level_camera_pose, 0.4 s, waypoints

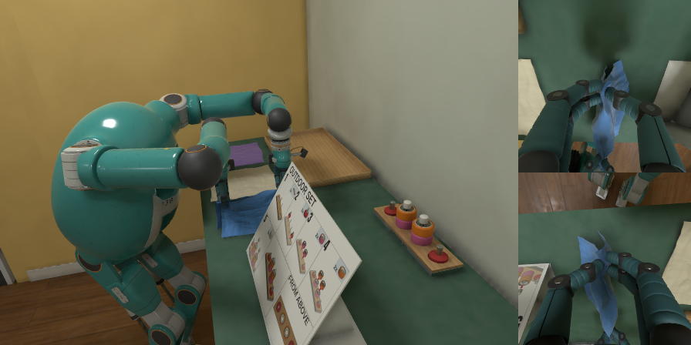R -159 566 994, -1 100 1, -18 -1 98, 0, tips 0 -9 144, 12 8 146, -12 8 146. L 31 566 1032, 0 100 -1, 19 -1 -98, 1, tips 0 8 143, 12 -10 145, -12 -9 145. Base. Camera 667, -4 43 90, 100 9 0
R460641499499600501482499598000t500500500i500500500m500500500 L508642508500600499519499402001t500500500i500500500m500500500 B500500500

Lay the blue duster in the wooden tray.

R467622500499600501482499598000t500509496i500494497m500493497 L515622509500600499518499402000t500493497i500508497m500506498
